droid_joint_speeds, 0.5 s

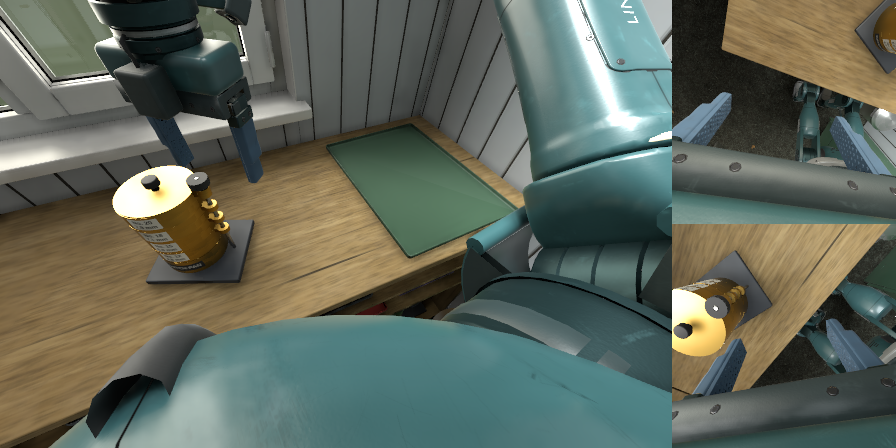R joints 123 23 -97 102 -60 90 126, 383 -43 1086, 1 0 -100, -75 -66 -1, 89. L joints 143 67 -108 104 -62 115 -140, 354 349 1157, 0 0 -100, 0 -100 0, 110. Torso joints 349. Base. Head -31 51. Camera 95 -39 1271, 55 -32 -77, -51 -86 0

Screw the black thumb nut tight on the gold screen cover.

[0.01, 0.01, 0.00, 0.02, 0.00, 0.00, 0.01, 0.00, 0.00, 0.00, 0.00, 0.00, 0.00, 0.00, 0.00, 0.00, 0.000, 0.000, 0.000, 0.000, 0.00, 0.00]
